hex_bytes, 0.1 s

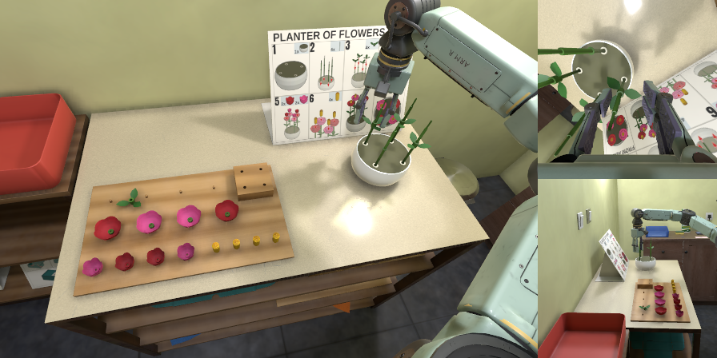R 283 470 541, 6 100 -2, -90 6 43, 49. Base. Camera 629, 5 81 59, 100 -6 0

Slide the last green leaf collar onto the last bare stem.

7FF7FE7C77B7801801966800800800
